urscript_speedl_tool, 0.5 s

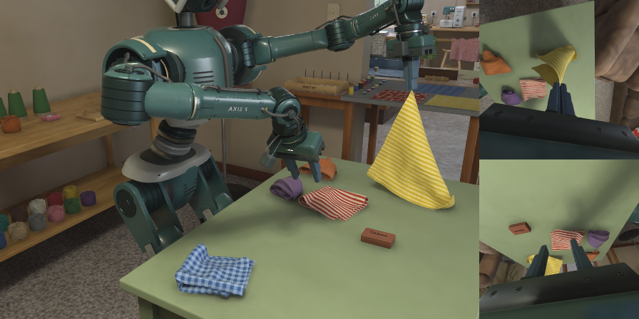R 145 403 964, 32 87 38, -84 7 54, 44. L 442 247 1185, 10 98 -15, 51 -18 -84, 1. Base. Camera 1362, -1 35 94, 100 2 0

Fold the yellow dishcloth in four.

speedl(in_tool([-0.002, -0.019, -0.015, -0.11, -0.19, -0.07]), a=5) # right
rq_move(154) # right
speedl(in_tool([-0.044, 0.011, -0.109, -0.07, -0.08, 0.43]), a=5) # left
rq_move(254) # left
set_base([0.000, 0.000, 0.000])
